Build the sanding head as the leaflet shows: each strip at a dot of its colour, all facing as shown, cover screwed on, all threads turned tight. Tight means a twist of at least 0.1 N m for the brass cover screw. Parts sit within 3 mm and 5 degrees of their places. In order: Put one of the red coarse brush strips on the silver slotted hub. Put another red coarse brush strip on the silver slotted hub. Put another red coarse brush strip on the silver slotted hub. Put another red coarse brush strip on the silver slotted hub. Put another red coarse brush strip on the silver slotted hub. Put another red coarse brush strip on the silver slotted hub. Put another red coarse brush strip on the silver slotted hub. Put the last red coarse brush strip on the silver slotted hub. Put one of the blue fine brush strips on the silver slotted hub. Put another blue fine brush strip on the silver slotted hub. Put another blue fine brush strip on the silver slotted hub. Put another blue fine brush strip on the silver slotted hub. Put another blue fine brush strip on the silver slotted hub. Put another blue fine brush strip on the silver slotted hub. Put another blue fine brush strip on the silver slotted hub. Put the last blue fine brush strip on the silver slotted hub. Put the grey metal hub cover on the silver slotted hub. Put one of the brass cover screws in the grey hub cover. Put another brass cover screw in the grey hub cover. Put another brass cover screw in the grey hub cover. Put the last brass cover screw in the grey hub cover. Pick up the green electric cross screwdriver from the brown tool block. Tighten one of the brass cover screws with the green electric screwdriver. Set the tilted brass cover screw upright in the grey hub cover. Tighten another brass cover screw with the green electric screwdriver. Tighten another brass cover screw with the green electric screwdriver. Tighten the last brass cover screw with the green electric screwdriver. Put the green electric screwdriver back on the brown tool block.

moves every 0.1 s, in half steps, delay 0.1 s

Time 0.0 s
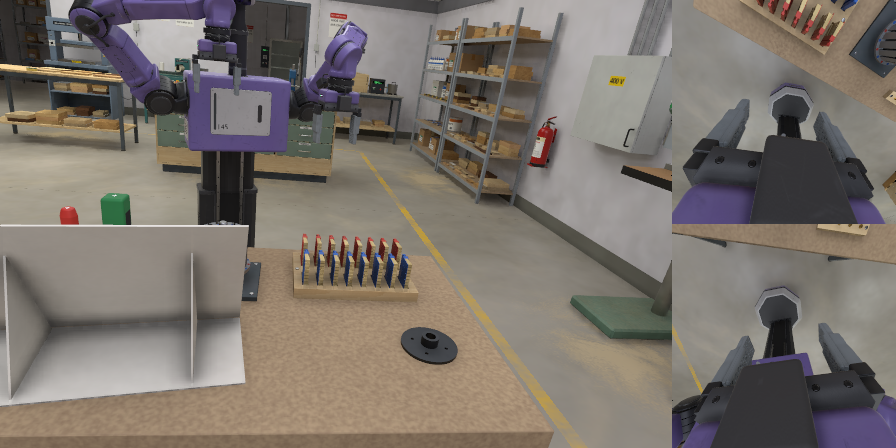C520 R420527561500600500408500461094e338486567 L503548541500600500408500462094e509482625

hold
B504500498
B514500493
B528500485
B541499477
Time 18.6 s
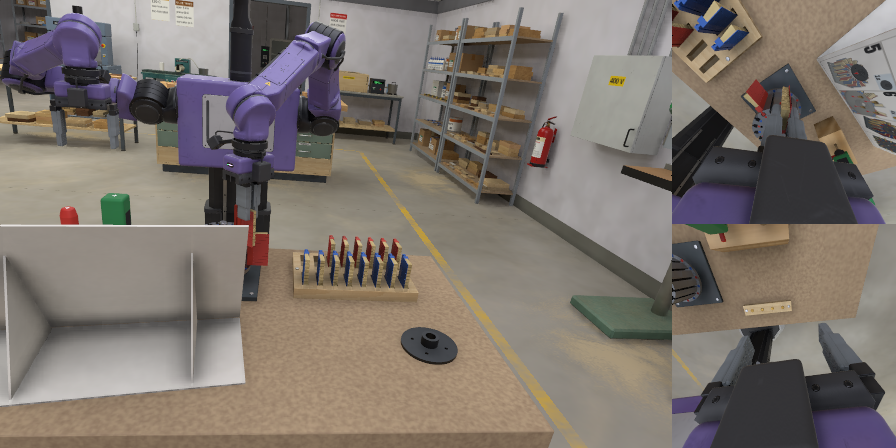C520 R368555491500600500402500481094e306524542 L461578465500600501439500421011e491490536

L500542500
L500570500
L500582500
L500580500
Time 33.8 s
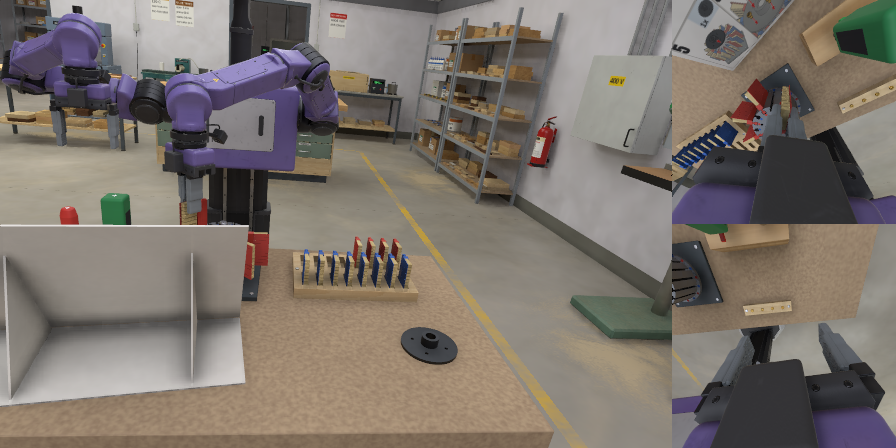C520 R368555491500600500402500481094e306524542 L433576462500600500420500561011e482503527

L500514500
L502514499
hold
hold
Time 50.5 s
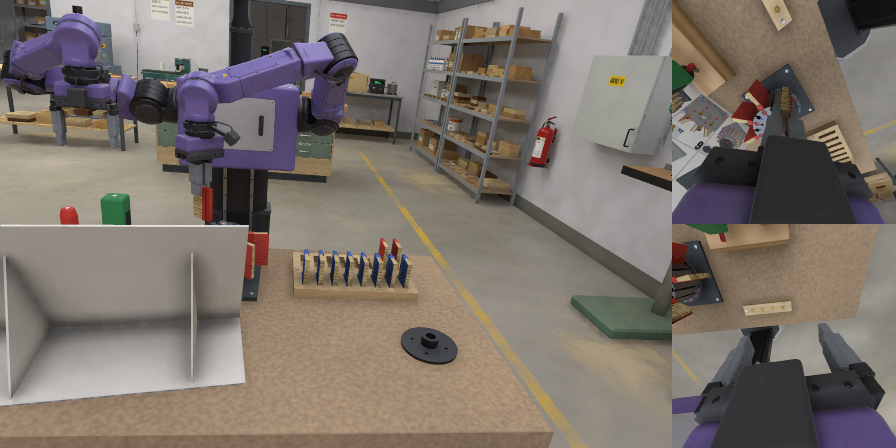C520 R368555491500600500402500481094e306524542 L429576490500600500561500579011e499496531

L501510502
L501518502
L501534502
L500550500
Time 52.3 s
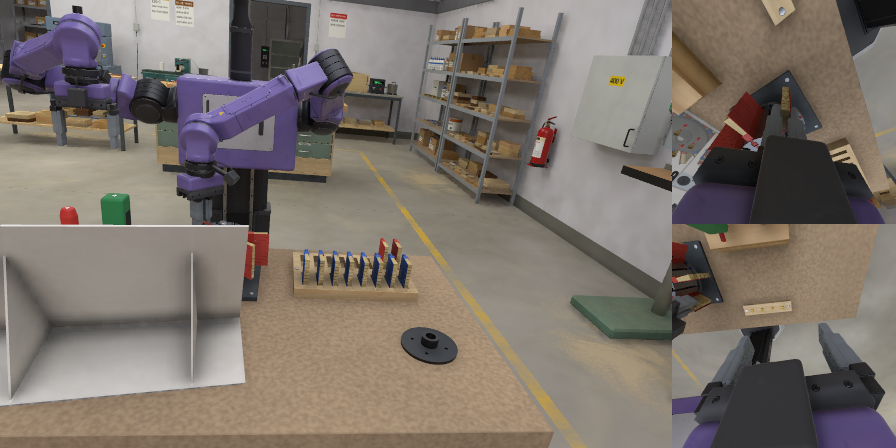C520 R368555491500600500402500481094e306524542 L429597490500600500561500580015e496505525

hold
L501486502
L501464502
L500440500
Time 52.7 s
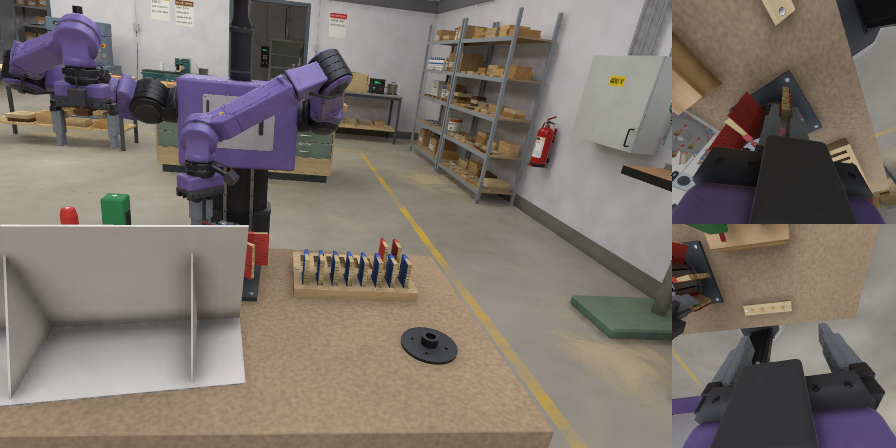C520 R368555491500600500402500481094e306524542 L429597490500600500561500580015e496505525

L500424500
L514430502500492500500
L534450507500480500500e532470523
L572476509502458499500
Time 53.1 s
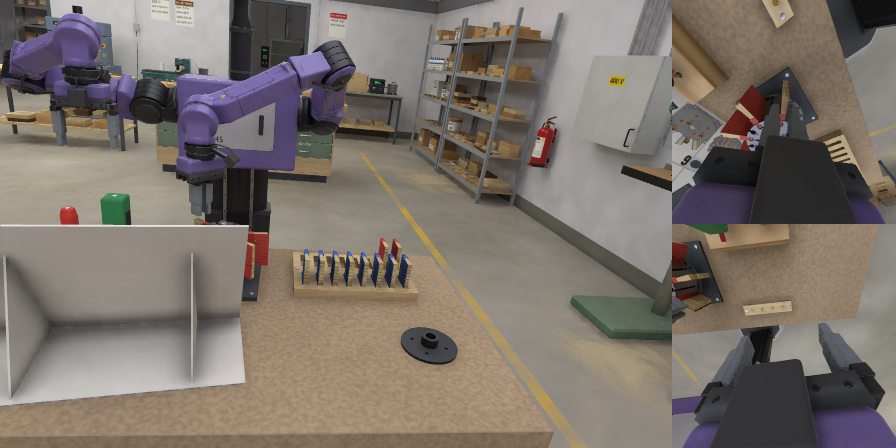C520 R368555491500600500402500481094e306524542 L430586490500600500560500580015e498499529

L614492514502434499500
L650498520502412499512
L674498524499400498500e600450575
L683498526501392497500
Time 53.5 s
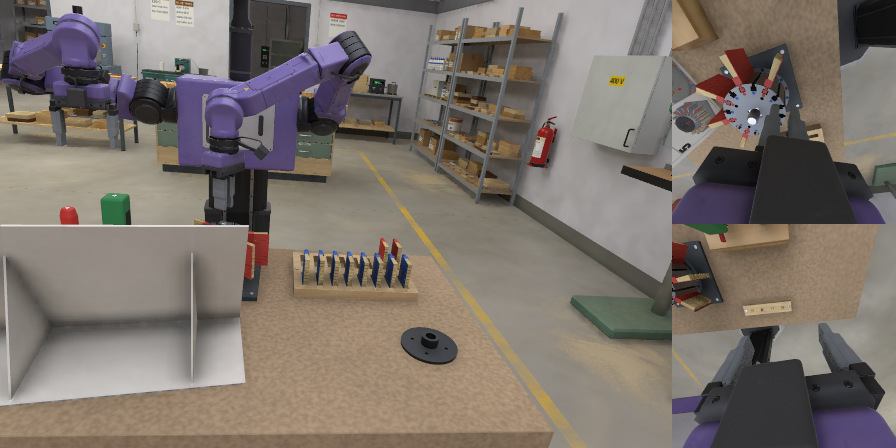C520 R368555491500600500402500481094e306524542 L446583492500600500532500595023e509493535

L686500527502390499500
L686500527502388499500
L686500527502388499500
L688500526501388497500e565482594
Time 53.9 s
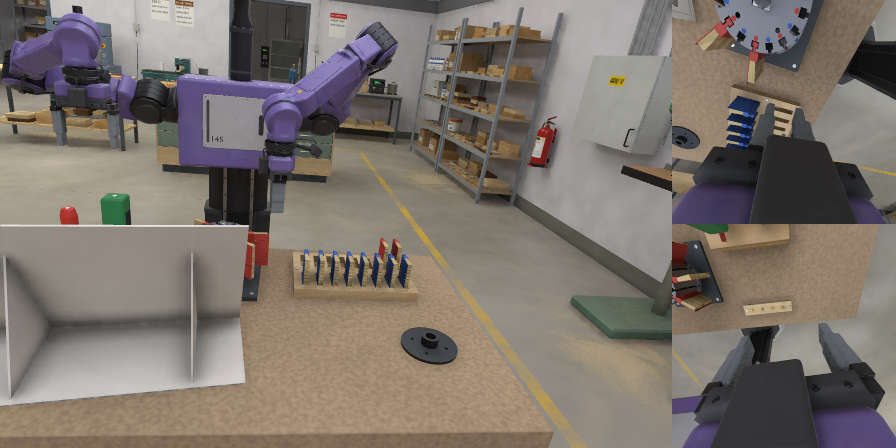C520 R368555491500600500402500481094e306524542 L476583496500600500470500595027e525486550

L688500526501388497500e556490589
L688502526504388498500
L687502525504388498500
L678510524502394499500
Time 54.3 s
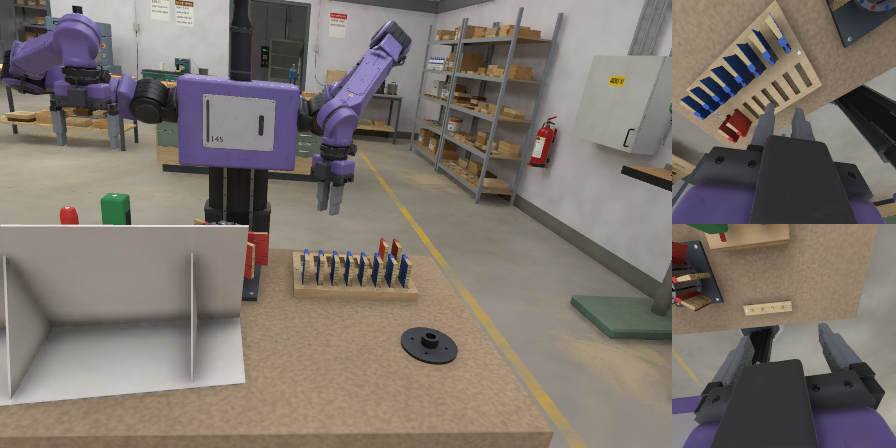C520 R368555491500600500402500481094e306524542 L507583501499600500419499558027e535483566

L664522522501404497500e520504535
L634550518501422497500e519514507
L596580513503444497500e520526476
L561600508501466497500
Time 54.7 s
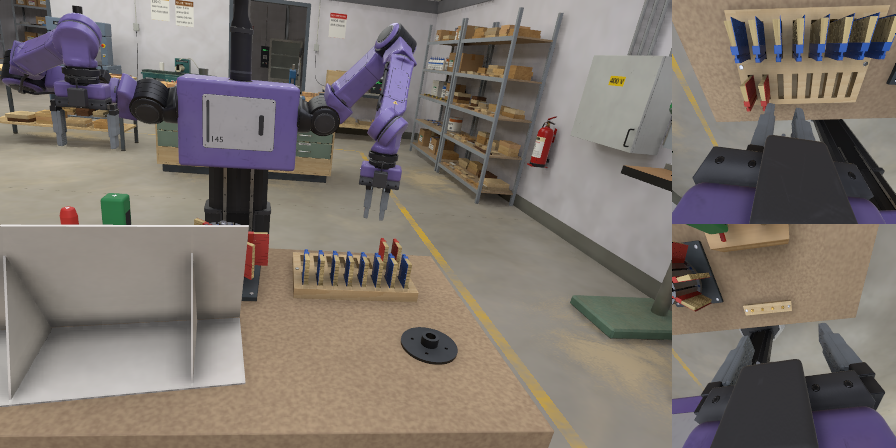C520 R368555491500600500402500481094e306524542 L534586505498600500400498505027e540484574

L532602503
L513588500
L504564500499498498500
L501538502
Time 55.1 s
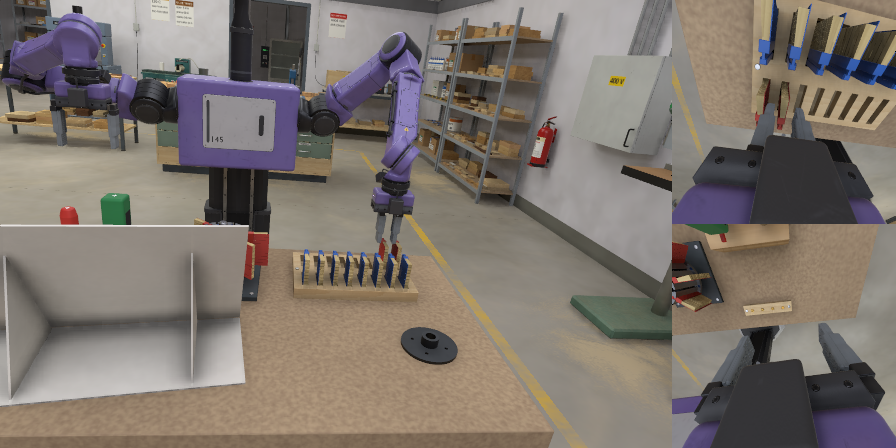C520 R369555491500600500402500481094e306524542 L542602506499600501400499490027e542490566

L501518502
hold
hold
hold
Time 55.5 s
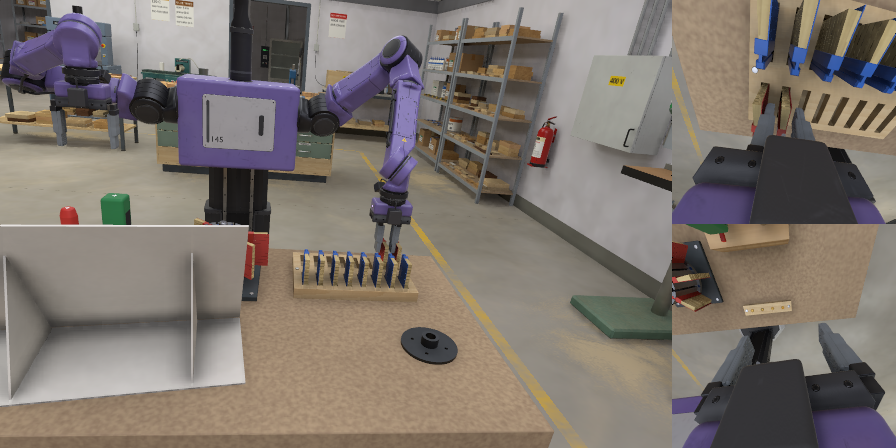C520 R368555491500600500402500481094e306524542 L542607506499600501401499490027e543492563

L500500500500500500473
hold
hold
hold
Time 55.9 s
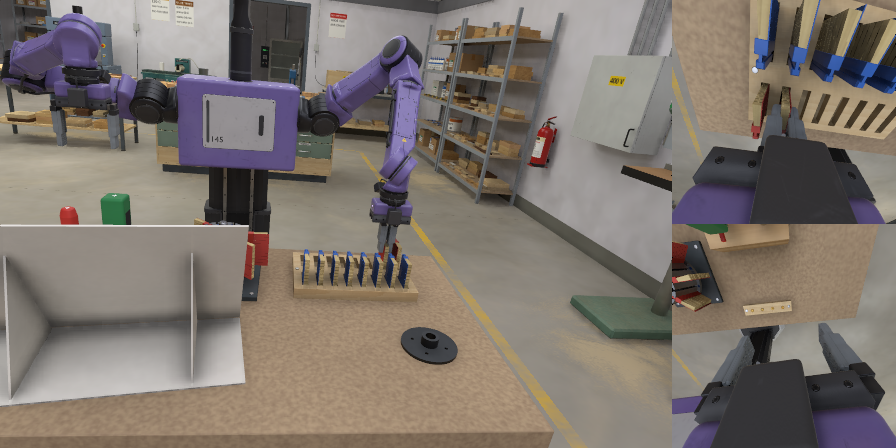C520 R368555491500600500402500481094e306524542 L542607506499600501401499490011e542492563

L500496500
L500476500
L499446498e496480530
L499398498e488462556
L495358498500504500500e481452575
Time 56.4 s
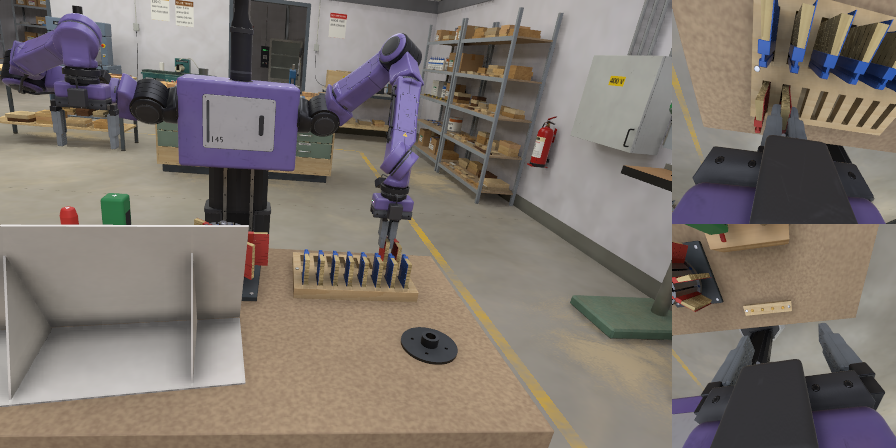C520 R369555491500600500402500481094e306524542 L542602506499600501401499490011e542490565

L478340499502520499500e476452577
L451346498502544499500e478462567
L414376495502576499500e488478545
L386412491502604499500e498492521
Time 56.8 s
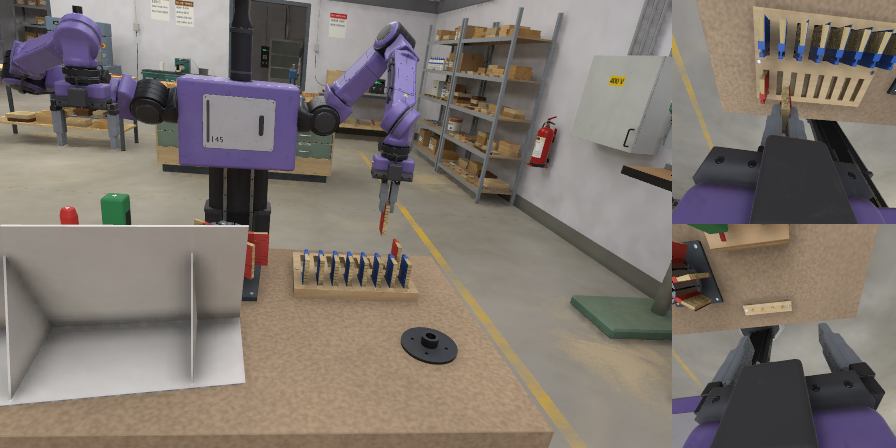C520 R368555491500600500402500481094e306524542 L537577505500600500400500504011e539483577

L363450490500624500500e505506491
L352478488501634502500e507514468
L346492489501640502500e505518449
L344498490501642502500e498518433
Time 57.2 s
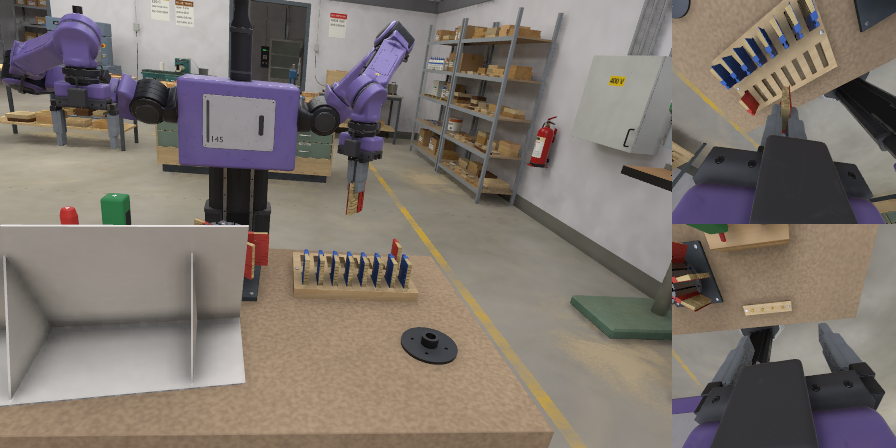C520 R368555491500600500402500481094e306524542 L515569503501600501426500567011e538482578

L343500488499642503500e488518424
L343500488499642503500e477518416
L341500489499642503500e467520409
L341500489502642504500e459524405
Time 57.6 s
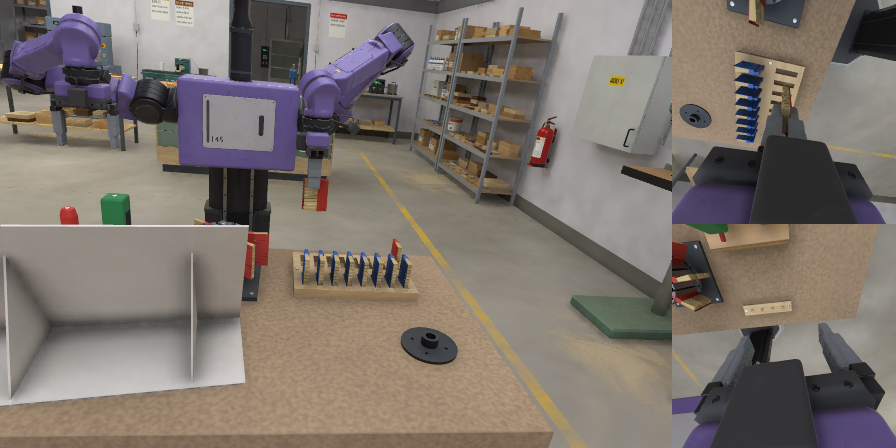C520 R368555491500600500402500481094e306524542 L490568501502600500498500600011e536484566

L341500489502642504500e449528402
L344502490502640504500e440532402
L348502490500636504500e435536406
L358506492500626504500e432540413
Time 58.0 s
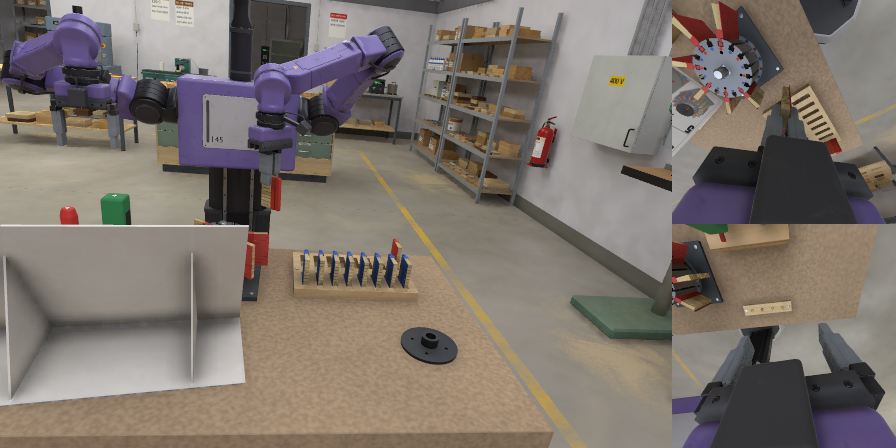C520 R368555491500600500402500481094e306524542 L464568499502600500571499571011e528488550

L381520495500606504500e440544426
L410534495499580503500e450544439
L444540497499550503500
L473536499
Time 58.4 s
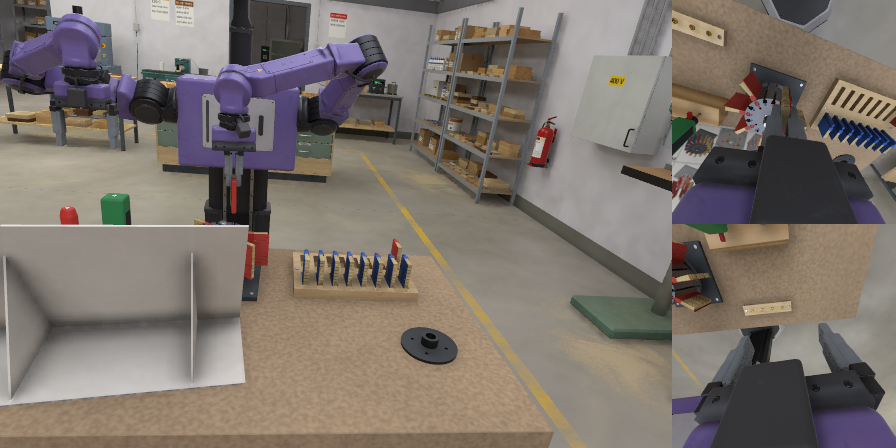C520 R368555491500600500402500481094e306524542 L445572498501600500598499520011e517494537

L489524501
hold
hold
hold
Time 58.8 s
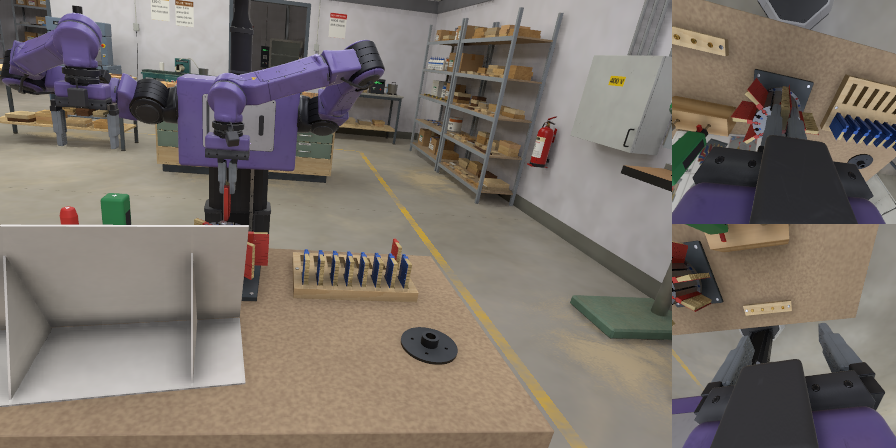C520 R369555491500600500402500481094e306524542 L443576498500600500599500513011e515498534

hold
L500502500
L500504500
L500510500
L500518500
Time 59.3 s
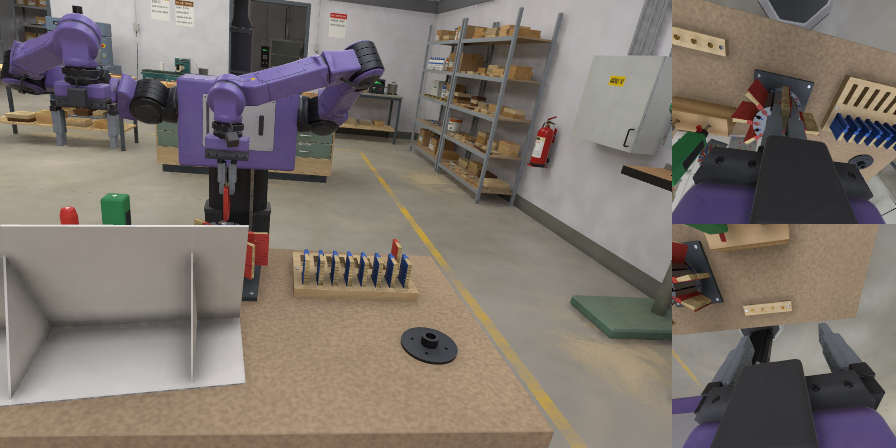C520 R368555491500600500402500481094e306524542 L443576498500600500599500514011e515498533

L500534500
L502550499
L500570500
L500580500
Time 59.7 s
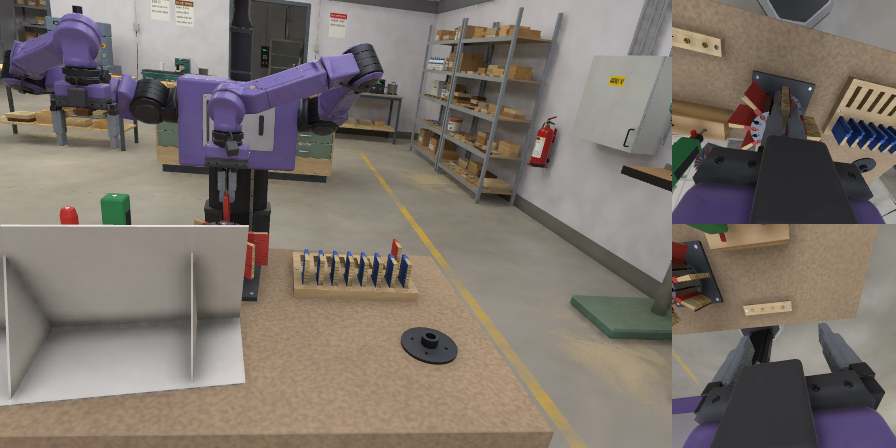C520 R369555491500600500402500481094e306524542 L443582497500600500599500514011e515500532

L500578500e494538477
L500566500
L500546500
L500528500
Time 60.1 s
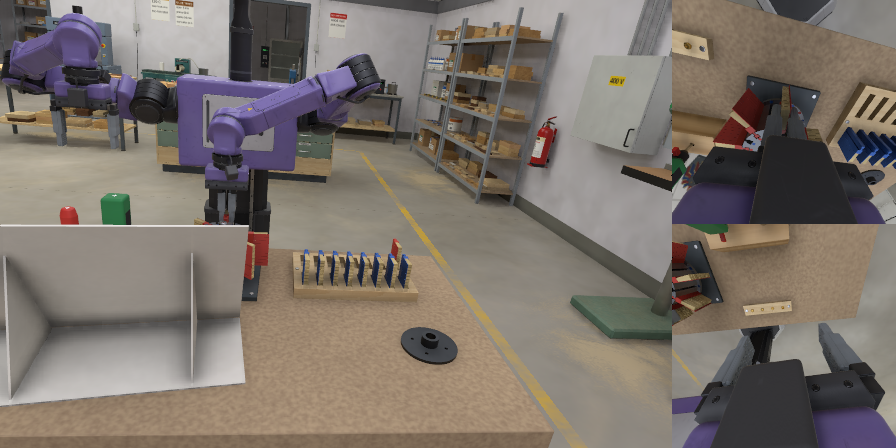C520 R369555491500600500402500481094e306524542 L443595497500600500599500514011e513505528

hold
hold
hold
L500500500500502500510
L500500500500500500504
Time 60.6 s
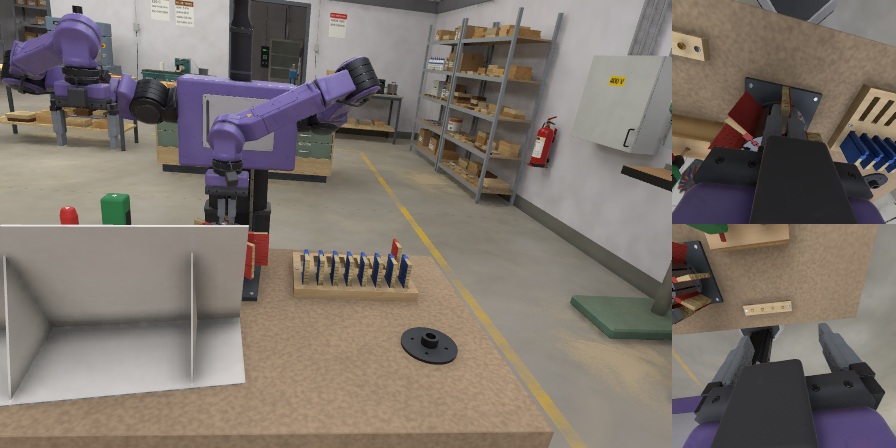C520 R368555491500600500402500481094e306524542 L443597497500600500599500514011e513507527

hold
L500500500500500500500
L500496500
L500478500
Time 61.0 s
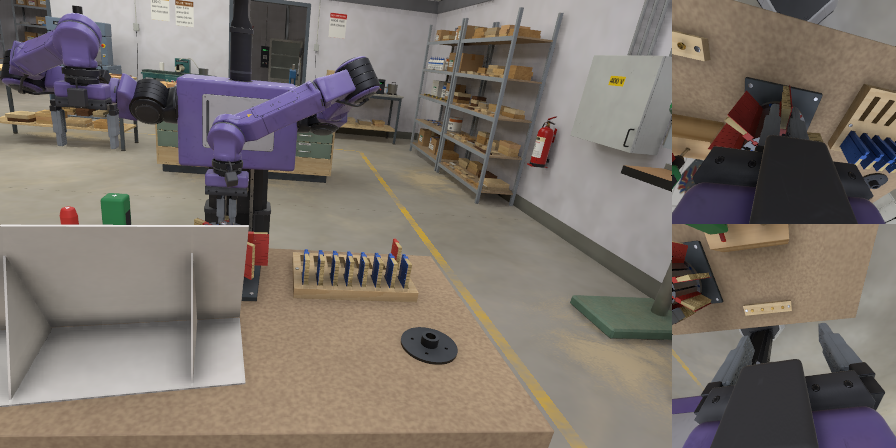C520 R368555491500600500402500481094e306524542 L443597497500600500599500513015e513507527

L500456500
L500432500
L503424501500498500500
L517438503500486500500
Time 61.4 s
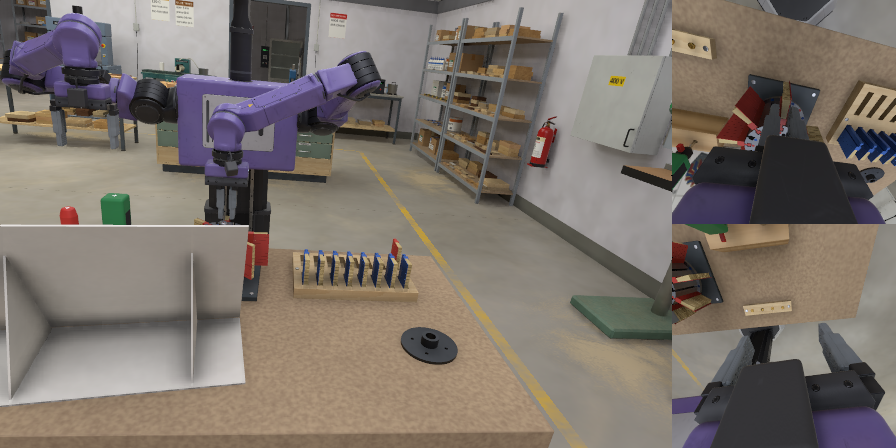C520 R368555491500600500402500481094e306524542 L443590497500600500599500513015e514504529

L537462505500468500500e530474528
L573484506502440499500e551474539
L606494507502412499512e567470555
L637498510500390500500e575462573
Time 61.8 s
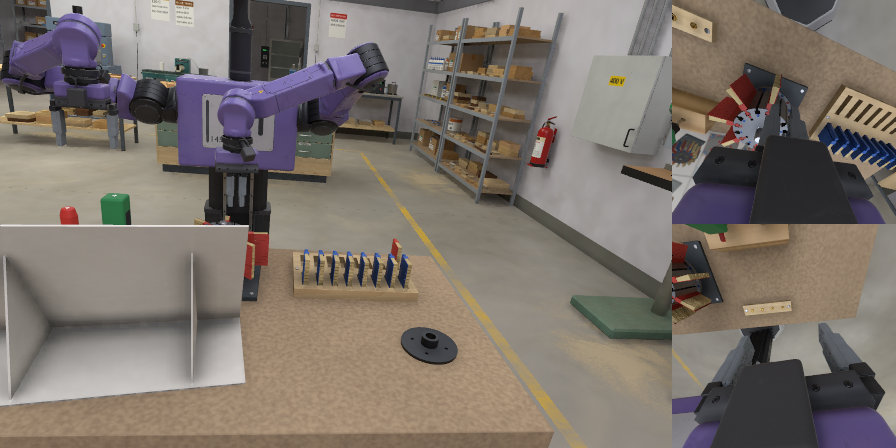C520 R368555491500600500402500481094e306524542 L450583498500600500594500534016e518499534

L652500514500376500500e579462587
L659498516500368500500e575466593
L661500515502366499500e570472596
L662500514502364499500e561478595
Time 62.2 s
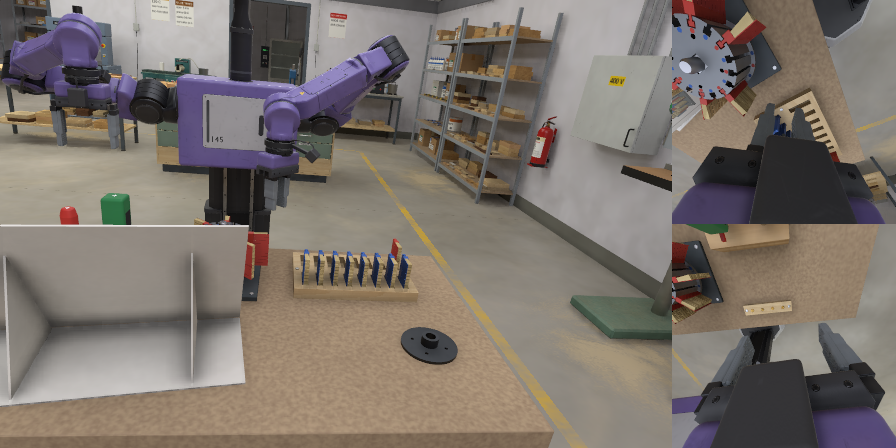C520 R369555491500600500402500481094e306524542 L475583500500600499549501587027e531493548

L662500512502366499500e551482593
L662500514501366497500e541484589
L662500514501366497500e528486582
L662500514503364497500e519486575
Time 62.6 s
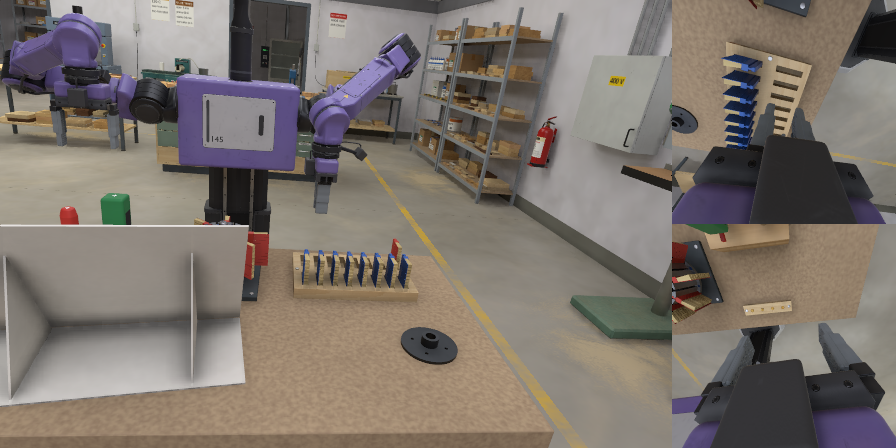C520 R368555491500600500402500481094e306524542 L502583502499600499474500597027e541490564

L662500514504364498500e509486564
L662500514502364499500e502486552
L660504513501368497500e496484535
L646520511501382497500e495490513
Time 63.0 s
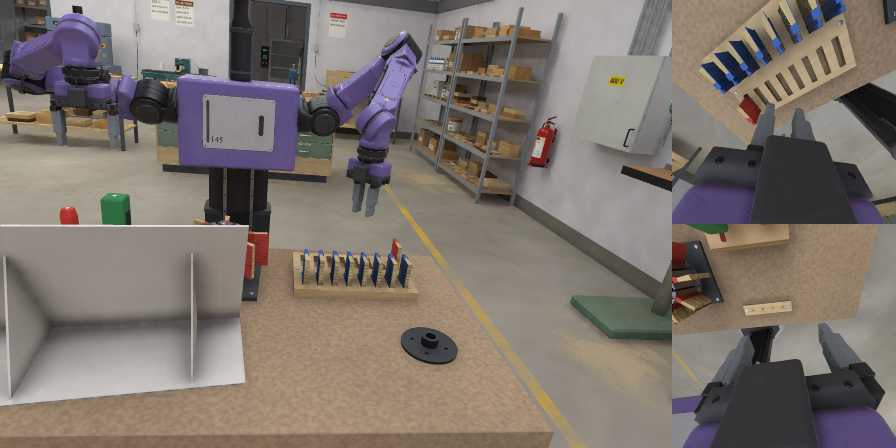C520 R368555491500600500402500481094e306524542 L528583505499600500414499551027e544488575

L626540511503398497500e499500492
L591570507501426497500e506514471
L562594505501452497500e511526457
L532600503501476497500e513534452
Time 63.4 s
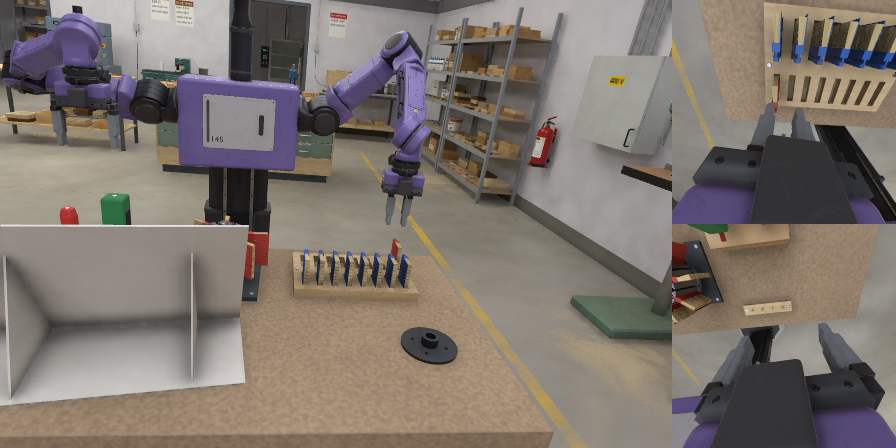C520 R368555491500600500402500481094e306524542 L547590506499600501400499498027e545488576

L516594501e512534455
L504570500499496498500e510528465
L503548501
L501526502
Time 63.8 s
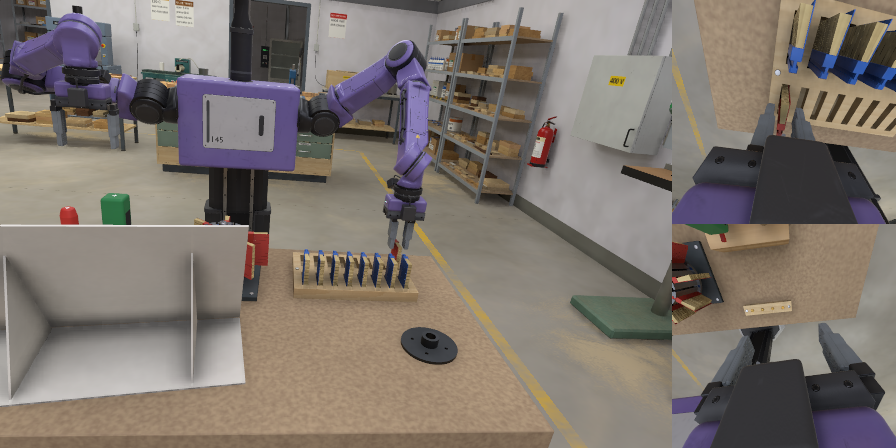C520 R369555491500600500402500481094e306524542 L550605506499600501401500490027e547494569

hold
hold
hold
L500500500500500500473
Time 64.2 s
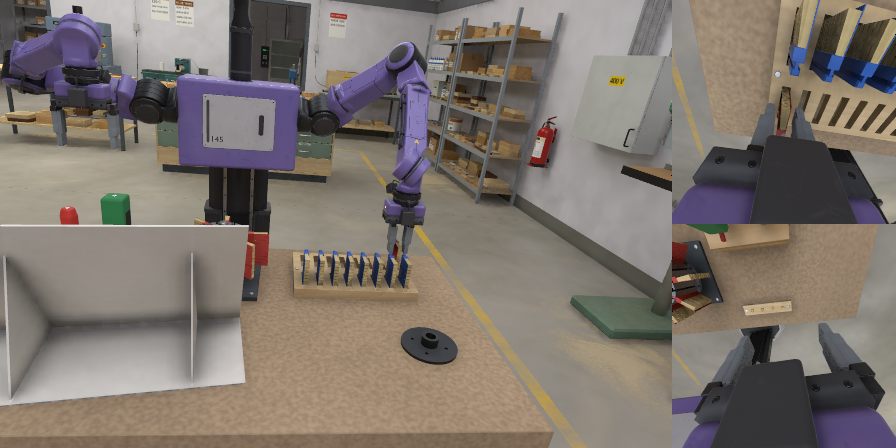C520 R368555491500600500402500481094e306524542 L550607507500600501401500490027e547495567

hold
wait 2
L500496500
L500476500
L500446500
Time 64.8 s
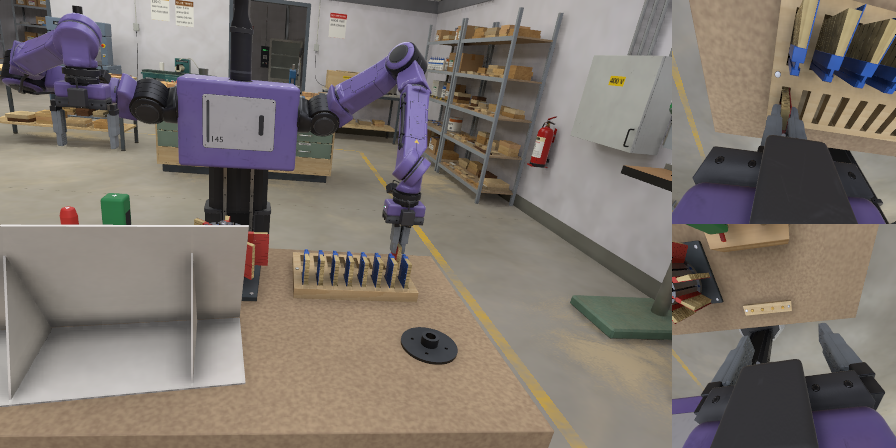C520 R368555491500600500402500481094e306524542 L550607507500600501401500490011e547495567

L499398498
L496360500500504500500e476452564
L483342497500520500500e477454570
L468348497502540499500e455446551
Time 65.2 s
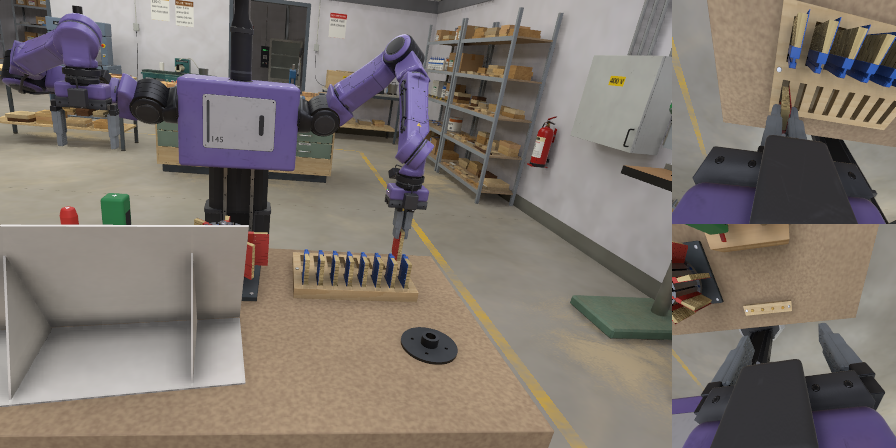C520 R369555491500600500402500481094e306524542 L550594506500600500400500490011e545489574

L442376493502570499500e404420511
L418408489502598499500e348404475
L399446485500620500500e344418461
L386474482501632502500e375448467
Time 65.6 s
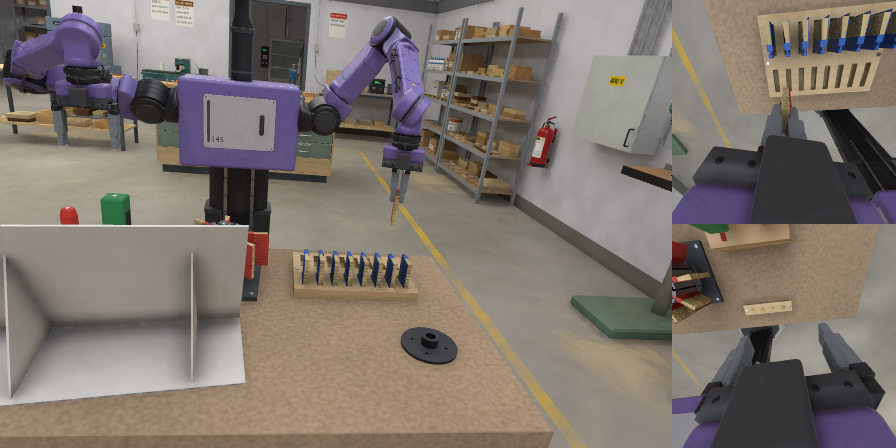C520 R369555491500600500402500481094e306524542 L543572506501600500403500523011e532477579

L384492482501638502500e422474478
L386500486501640502500e468492488
L388502485501642502500e504502494
L384502487501642502500
